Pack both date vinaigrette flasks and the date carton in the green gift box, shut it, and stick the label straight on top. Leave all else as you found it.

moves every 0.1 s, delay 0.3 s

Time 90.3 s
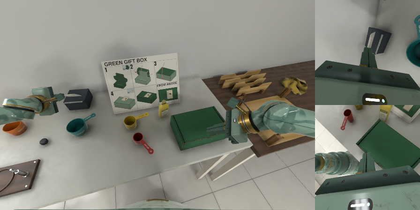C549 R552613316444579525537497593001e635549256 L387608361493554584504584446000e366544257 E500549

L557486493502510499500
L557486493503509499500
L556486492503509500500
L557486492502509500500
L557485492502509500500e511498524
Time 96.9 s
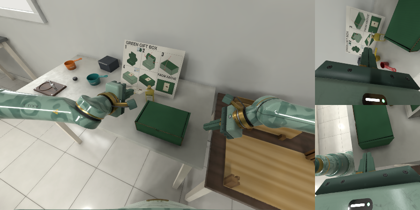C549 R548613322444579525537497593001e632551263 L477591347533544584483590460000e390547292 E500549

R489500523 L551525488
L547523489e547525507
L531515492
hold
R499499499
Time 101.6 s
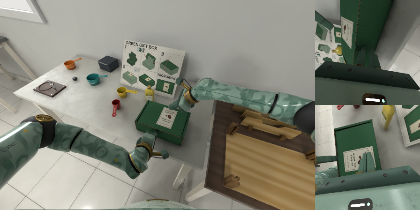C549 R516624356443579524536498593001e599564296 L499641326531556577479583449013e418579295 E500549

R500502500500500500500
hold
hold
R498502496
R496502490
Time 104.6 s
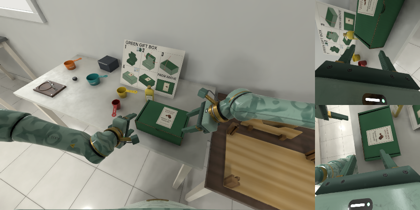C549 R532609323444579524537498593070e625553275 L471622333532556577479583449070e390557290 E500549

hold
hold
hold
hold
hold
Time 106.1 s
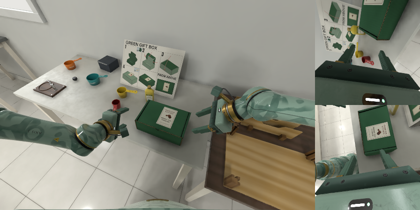C549 R538605321444579525537497593070e629550269 L465617335531556577479583448070e385551286 E500549

hold
hold
hold
hold
hold
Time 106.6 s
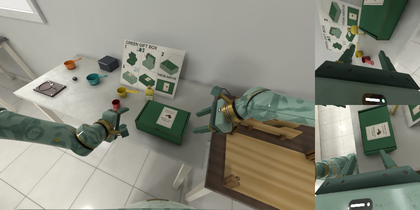C549 R538605321444579525537497593070e629550269 L465617335531556577479583448070e385551286 E500549

done
